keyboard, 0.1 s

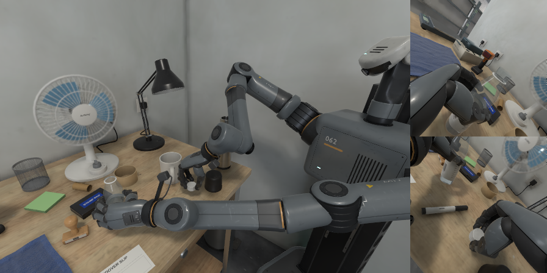R -38 429 521, 1 100 0, -93 1 36, 23, tips 16 26 124, 25 64 125, 6 65 125, -14 58 121. L -251 396 415, -59 28 76, 79 1 61, 42, tips 18 -14 124, 26 -70 125, 6 -73 124, -15 -73 121. Camera 1377, 1 43 90, 100 -2 0

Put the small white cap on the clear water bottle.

R> a3 r26 s2 q5 x15 index -1 0 -1 L> x15
